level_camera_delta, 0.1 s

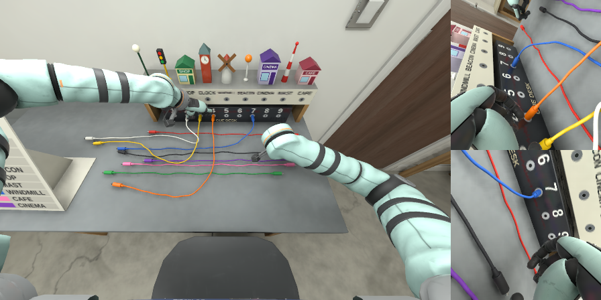R 198 463 316, 42 91 0, 0 0 100, 23, tips 13 15 90, 14 64 91, 5 37 62. L -101 425 437, -10 93 34, -97 -1 -26, 23, tips 14 -15 90, 14 -64 91, 6 -37 61. Base. Head 0 46. Camera 500, 0 84 55, 100 0 0

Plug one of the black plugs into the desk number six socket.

R500503499500500500501t500500500i499500500m500500500 L465496490500473500501t500500500i500500500m500500501 B500500500 E501500
